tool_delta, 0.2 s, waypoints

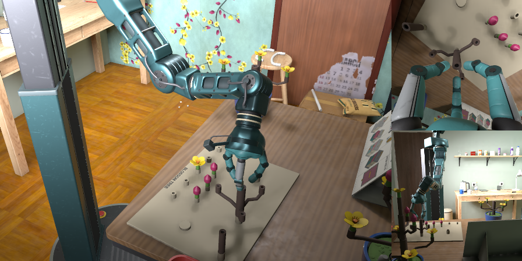R 120 663 780, 0 100 0, 30 0 95, 33, tips 0 -25 153, 21 12 152, -21 12 152. Base. Camera 824, 0 55 83, 100 0 0

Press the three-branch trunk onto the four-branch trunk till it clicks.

R500500503500499500501t500500500i500500500m500500500 B500500500
